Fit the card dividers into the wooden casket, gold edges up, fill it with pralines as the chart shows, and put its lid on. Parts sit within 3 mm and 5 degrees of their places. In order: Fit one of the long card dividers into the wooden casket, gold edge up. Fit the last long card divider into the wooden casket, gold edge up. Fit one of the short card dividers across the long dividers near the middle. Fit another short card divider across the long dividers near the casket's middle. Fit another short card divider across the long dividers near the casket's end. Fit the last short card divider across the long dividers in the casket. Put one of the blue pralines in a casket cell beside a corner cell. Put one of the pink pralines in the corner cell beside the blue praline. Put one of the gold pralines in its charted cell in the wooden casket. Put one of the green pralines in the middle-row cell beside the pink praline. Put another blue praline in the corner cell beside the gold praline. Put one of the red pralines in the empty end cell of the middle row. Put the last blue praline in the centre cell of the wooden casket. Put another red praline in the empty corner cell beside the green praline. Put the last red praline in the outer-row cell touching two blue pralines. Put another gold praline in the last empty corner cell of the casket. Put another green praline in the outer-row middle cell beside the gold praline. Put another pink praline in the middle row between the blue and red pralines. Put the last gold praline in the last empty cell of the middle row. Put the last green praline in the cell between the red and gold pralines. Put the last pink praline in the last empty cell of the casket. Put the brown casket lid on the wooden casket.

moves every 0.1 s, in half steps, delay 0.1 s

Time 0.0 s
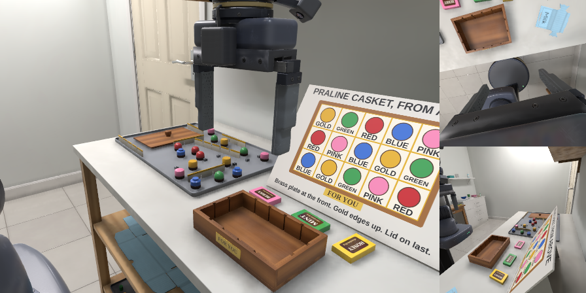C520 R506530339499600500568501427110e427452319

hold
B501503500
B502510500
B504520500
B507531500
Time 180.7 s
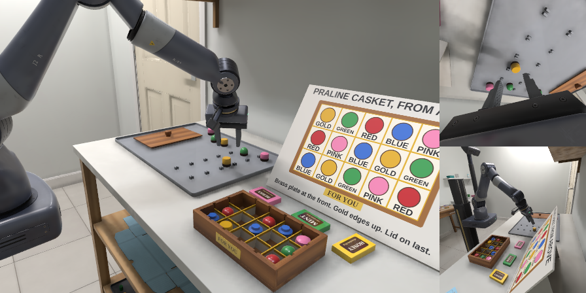C520 R507578469506589545401500513046e438476417

R494520522504498499500
hold
hold
R500500498
hold
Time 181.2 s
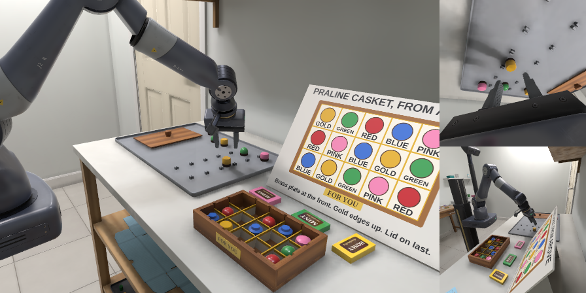C520 R506581474506588547401500512046e440478421

hold
hold
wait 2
R499516504500500500491
R498534509
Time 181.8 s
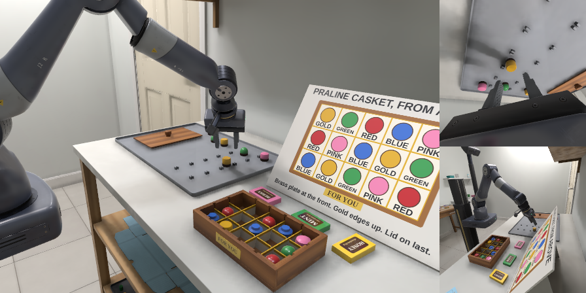C520 R506582474506588547401500512046e440478421

R498538509
R497532507
R497526507
R499522506
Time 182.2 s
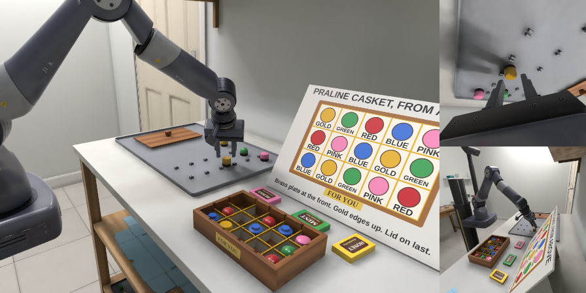C520 R506590476506588547401500512037e443482423

R500514502
hold
hold
R498498500500500500488
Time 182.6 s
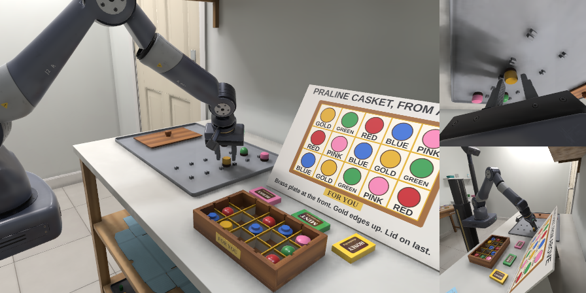C520 R506592476506588547401500512037e444484424

hold
hold
hold
hold
R500498498500500500497
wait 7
R498468492
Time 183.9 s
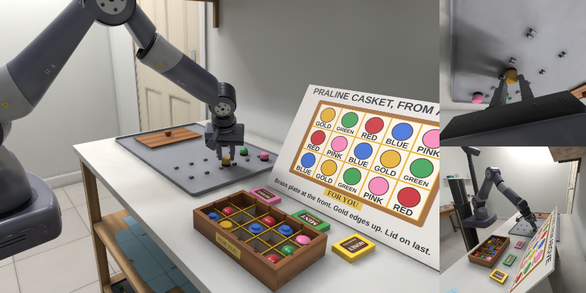C520 R506592476506588546401500512027e444484424

R501440484
R503440453
R507460421
R510474404
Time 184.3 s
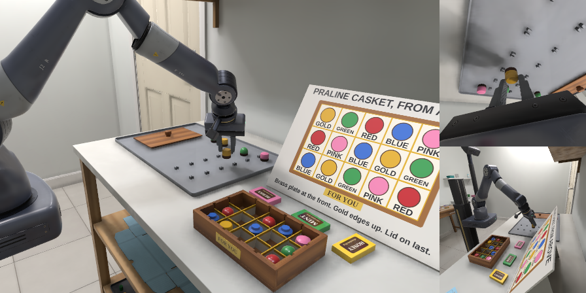C520 R506583472506588546401500512027e441479420

R509484400
R509490398
R509490398
R509490398
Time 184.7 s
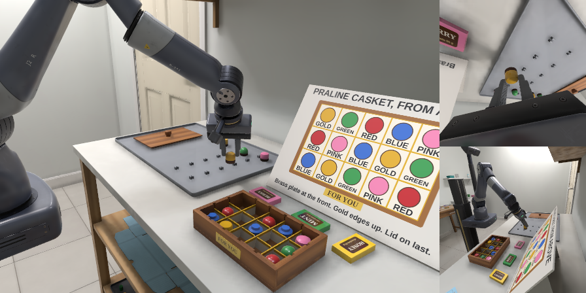C520 R509579450506588547401500512027e440475409

R509490398
R511490400
R510490396
R508492396
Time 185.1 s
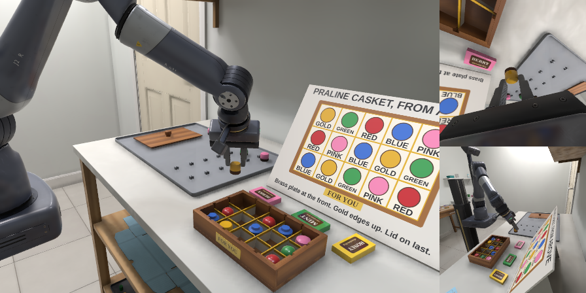C520 R511577429506588547401500512027e440474398

R508494403
R506510427498500500500
R503524455
R502520479
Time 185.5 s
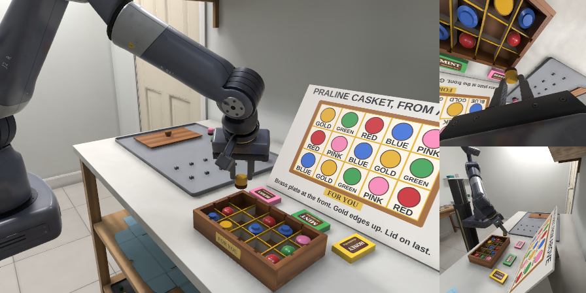C520 R513577409506588547401500512027e441476389

R501508494
hold
R498498500
hold
